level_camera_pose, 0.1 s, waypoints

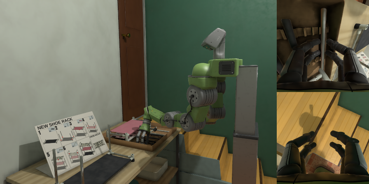R 519 480 1893, 1 83 56, 100 0 -2, 40, tips 18 -28 147, 18 28 147, -18 28 147, -18 -28 147. L 3 569 1382, -27 84 -47, -42 -54 -73, 15, tips 19 16 146, 18 -15 147, -18 -15 147, -18 15 147. Base. Camera 1373, 0 14 99, 100 3 0
R630620723501583556600500498040t500500500i500500500m500500500r500500500 L501642596473584453458446427015t500500500i500500500m500500500r500500500 B500500500

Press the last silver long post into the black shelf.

L501643595473584453458446427005t500496500i500505500m500505500r500495500
